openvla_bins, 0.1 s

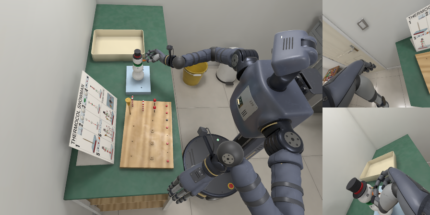R -99 -300 1244, -96 22 18, -6 -79 61, 1, tips 17 34 106, 19 57 108, 7 44 65, -10 42 57, -22 41 52. L 83 263 721, -7 54 84, 87 -37 31, 96, tips 15 12 123, 21 -106 124, 4 -106 125, -13 -107 122, -28 -104 102. Base. Camera 1090, 7 -54 -84

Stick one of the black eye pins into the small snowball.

126 128 128 128 128 125 0 128 128 128 128 128 128 128 128 128 128 128 128 128 128 128 128 128 128 128 128 128 255 128 128 128 128 128 128 128 128 128 128 128 128 128 128 128 128 128 128
